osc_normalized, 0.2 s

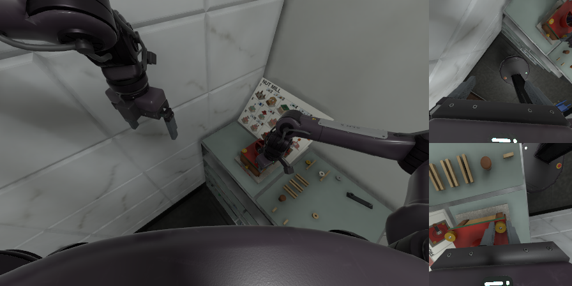R 416 -240 121, 0 0 -100, -46 89 0, 24. L 393 148 440, 0 0 -100, -34 -94 0, 110. Base. Camera 127 -4 744, 58 -2 -82, -4 -100 0

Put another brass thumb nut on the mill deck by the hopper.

[-0.004, 0.005, -0.001, 0.000, -0.010, -0.668, 1.00, 0.000, 0.000, 0.000, 0.000, 0.000, 0.000, -1.00, 0.000, 0.000, 0.000]
